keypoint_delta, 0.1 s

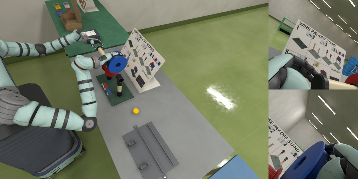R -59 561 638, 57 74 35, 64 -67 38, 81, tips 14 -11 103, 18 95 100, 4 95 102. L -200 653 888, 50 18 -85, -86 0 -51, 30, tips 13 -18 105, 18 -61 105, 4 -60 105. Base. Camera 833, 7 78 62, 100 -9 0

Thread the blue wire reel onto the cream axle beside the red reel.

R499502501503497501497502497t499527502i500486504m500484502 L500500500512500507486500492t502473492i499518495m500509497
